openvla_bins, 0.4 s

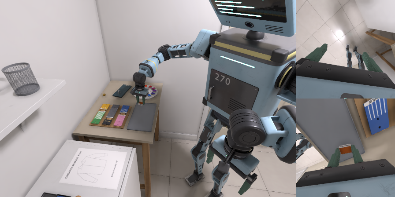R -54 30 1218, 3 82 57, -92 -20 34, 35. L 246 242 513, 3 82 57, -53 -47 70, 110. Base. Camera 786, -3 -82 -57

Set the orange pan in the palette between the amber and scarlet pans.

125 82 187 130 161 151 78 128 128 128 128 128 128 255 128 128 128
